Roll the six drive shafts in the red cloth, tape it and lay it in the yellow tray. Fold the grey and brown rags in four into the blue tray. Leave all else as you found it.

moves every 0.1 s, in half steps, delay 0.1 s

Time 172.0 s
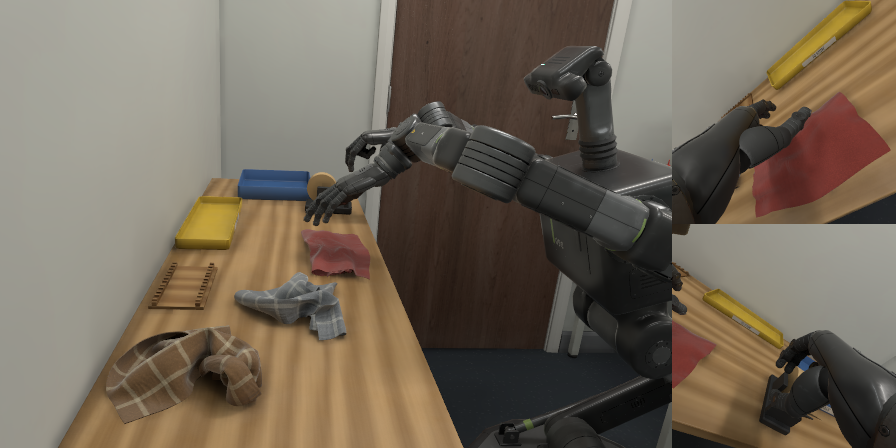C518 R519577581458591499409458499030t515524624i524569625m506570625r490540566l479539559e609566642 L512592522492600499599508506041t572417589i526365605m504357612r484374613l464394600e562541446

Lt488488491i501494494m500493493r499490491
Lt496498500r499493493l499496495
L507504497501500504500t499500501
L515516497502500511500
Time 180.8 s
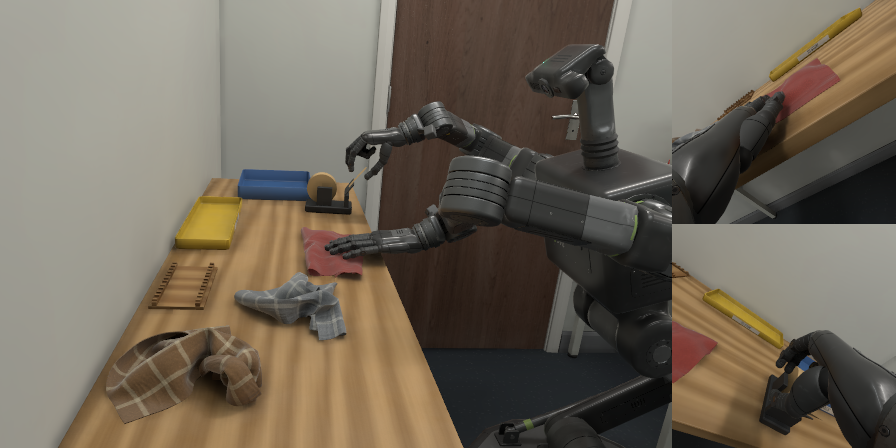C518 R520577581458591499409458499030t515524624i524569625m506570625r490540566l479539559e609565642 L524620522457590503590542507030t555396575i527356597m504347602r482355597l460377585e558553451

L486502497
L484502497r500503504l501500500
L484502497m500502502
L487502496
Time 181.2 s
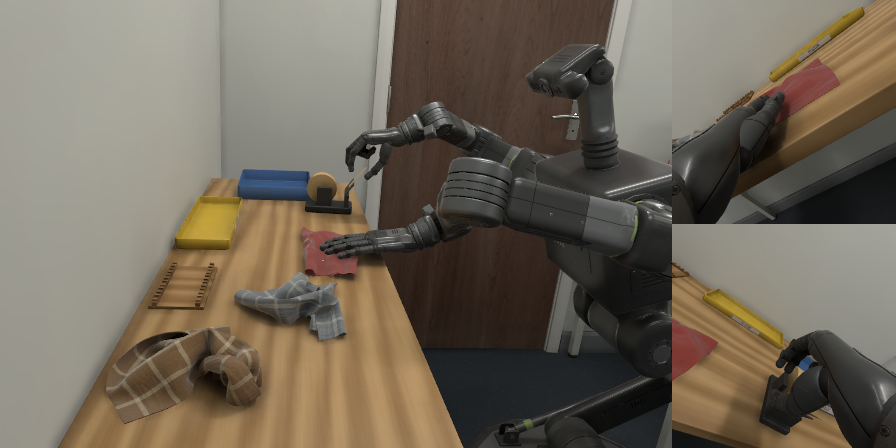C518 R520577581458591499409458499030t515524624i524569625m506570625r490540566l479539559e609565642 L521620522458590503590542508030t555396575i527357597m504346602r482355598l459377585e558554451

L487502496m501502501
L484502497
L484502497
L486502497l500501501e500498500
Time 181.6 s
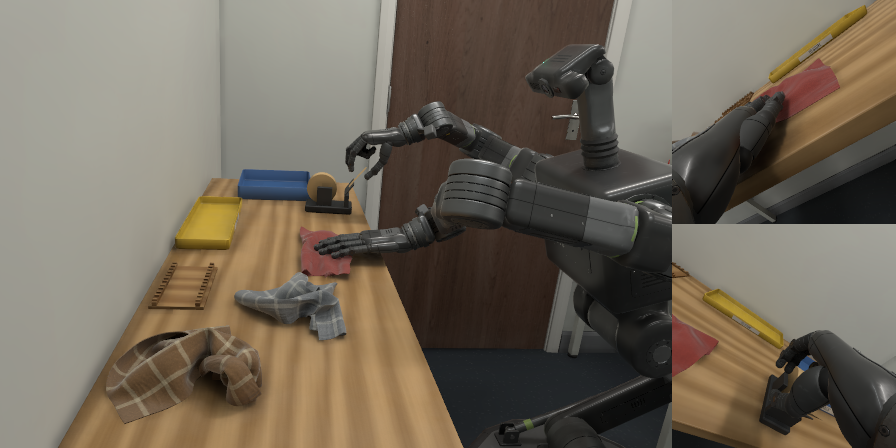C518 R520577581458591499409458499030t515524624i524569625m506570625r490540566l479539559e609565642 L518620522458590503590542507030t555396575i527357597m504347602r482356598l460377585e558554450

L487502496m500501501
L484502497
L484500497r500502502
L484500497
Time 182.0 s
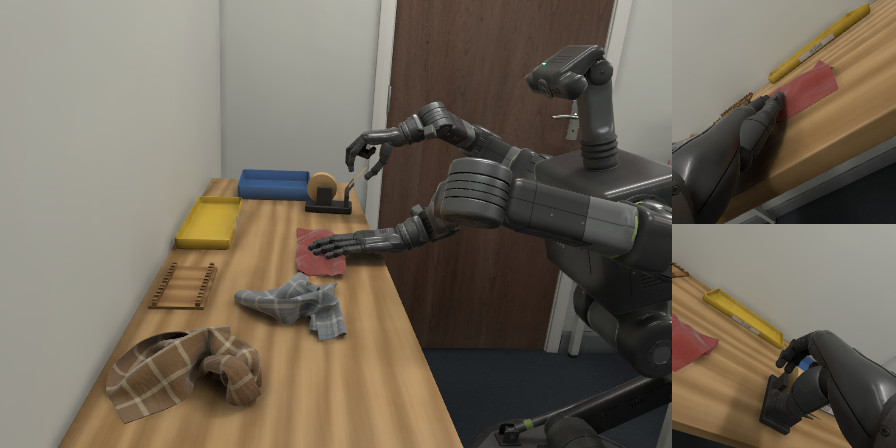C518 R520577581458591499409458499030t515524624i524569625m506570625r490540566l479539559e609565642 L515620522458590503590542507030t555396575i527357597m505347601r482356598l460378585e558554450

L485500495m500501502
L487502496l500499499
L486502497
L484502497
